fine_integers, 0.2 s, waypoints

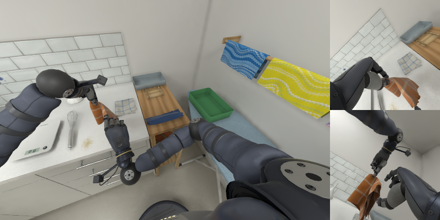R 496 88 1098, 96 15 -22, 22 2 98, 37, tips 15 11 124, 15 82 125, 7 43 74, -10 40 66, -21 39 59. L 600 131 1153, 17 0 -99, -99 1 -17, 0, tips 13 -37 125, 16 -52 126, 6 -45 63, -10 -43 56, -22 -42 51. Base. Head -20 46. Camera 126 -28 1494, 66 -24 -72, -34 -94 0
49594,8836,109763,13007,14842,12041,3655,1505,1122,12391,1542,8214,12519,662,4341,7448,-966,4002,6605,-2140,3913,5942,59987,13129,115252,-21203,21419,-1815,0,1257,-3728,12525,1648,-5204,12579,642,-4487,6297,-1026,-4317,5588,-2200,-4188,5080,0,0,0,-3503,7974

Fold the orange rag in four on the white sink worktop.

49688,9165,109787,12813,14708,11889,3672,1519,1111,12392,1545,8231,12520,663,4342,7459,-972,4003,6534,-2114,3919,5894,59984,13118,115242,-21207,21421,-1810,0,1792,-6427,11460,2114,-2746,11455,643,-4460,6308,-1066,-4289,5552,-2159,-4182,5076,3,0,0,-3505,7974
